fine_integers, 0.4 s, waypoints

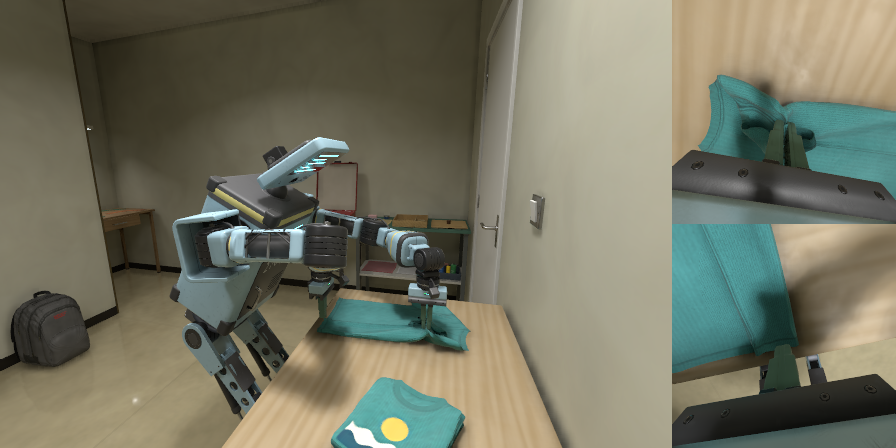R 281 -31 843, 0 0 -100, -1 -100 0, 0. L 611 4 835, 0 -7 -100, -100 0 0, 4. Base. Camera 630 -934 1346, -31 93 -20, 95 31 -2
28121,-3096,84258,31375,-85,41,0,61071,436,83541,21937,-21830,714,412,0,0,0

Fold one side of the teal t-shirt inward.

28121,-3102,84257,31377,-85,41,29,60675,-1280,81885,22057,-22151,176,548,2,2,0
